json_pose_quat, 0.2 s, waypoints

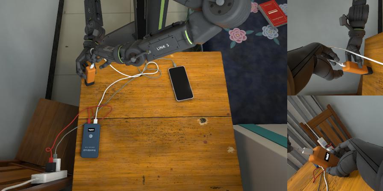R 356 260 730, 12 97 -20, 99 -11 3, 30, tips 13 17 105, 20 58 105, 6 61 106, -8 36 47, -19 35 43. L 308 288 820, 60 -7 -79, -25 93 -27, 20, tips 13 -22 105, 20 -57 105, 6 -53 103, -9 -34 55, -18 -33 50. Base. Camera 364 714 1551, -17 -29 -94, -85 53 0
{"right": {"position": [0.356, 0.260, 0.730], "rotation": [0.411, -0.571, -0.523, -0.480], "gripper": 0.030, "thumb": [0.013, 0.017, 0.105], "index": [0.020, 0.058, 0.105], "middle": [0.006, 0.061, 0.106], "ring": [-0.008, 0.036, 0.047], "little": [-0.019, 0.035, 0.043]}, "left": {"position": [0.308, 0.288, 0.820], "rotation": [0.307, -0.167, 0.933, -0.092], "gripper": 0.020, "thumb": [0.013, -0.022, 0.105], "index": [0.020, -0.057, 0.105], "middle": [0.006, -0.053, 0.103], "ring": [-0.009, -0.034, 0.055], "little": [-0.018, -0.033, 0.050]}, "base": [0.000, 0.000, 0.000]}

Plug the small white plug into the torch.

{"right": {"position": [0.356, 0.260, 0.731], "rotation": [0.412, -0.572, -0.522, -0.480], "gripper": 0.015, "thumb": [0.017, 0.037, 0.100], "index": [0.019, 0.052, 0.103], "middle": [0.005, 0.050, 0.102], "ring": [-0.008, 0.037, 0.047], "little": [-0.019, 0.035, 0.042]}, "left": {"position": [0.316, 0.278, 0.820], "rotation": [0.307, -0.167, 0.932, -0.093], "gripper": 0.021, "middle": [0.006, -0.054, 0.104], "ring": [-0.009, -0.034, 0.054], "little": [-0.018, -0.033, 0.049]}}
